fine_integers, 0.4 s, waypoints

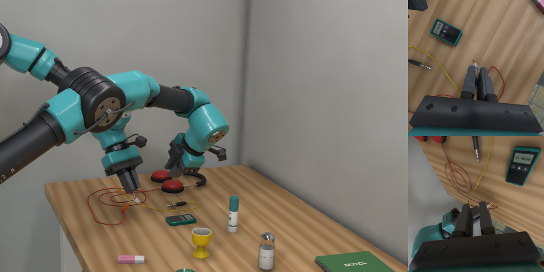R 771 -72 146, -9 63 -78, -16 -78 -61, 16. L 683 0 94, 8 -55 -83, -100 0 -9, 8. Camera -213 -1309 653, 64 73 -25, 76 -65 4
77092,-7167,14633,-24611,1626,1835,1562,68328,47,9419,18972,-19392,6639,824

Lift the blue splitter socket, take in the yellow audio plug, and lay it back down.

77169,-7263,14746,-24782,1648,1764,1562,68559,-127,6873,21710,-17582,5404,24
